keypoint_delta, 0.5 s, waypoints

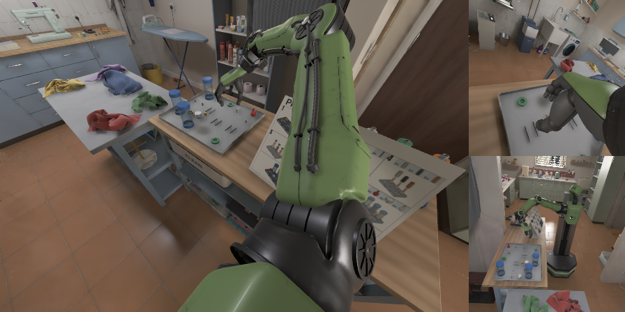R -18 339 601, -2 100 -7, -100 -3 -6, 52, tips 15 13 125, 24 80 125, 6 81 125, -10 40 66. Base. Head -49 48. Camera 514, 0 75 66, 100 0 0

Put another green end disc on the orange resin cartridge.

R502500500501499501501499501t500500500i500499500m500500500r500499500 B500500523 E500500
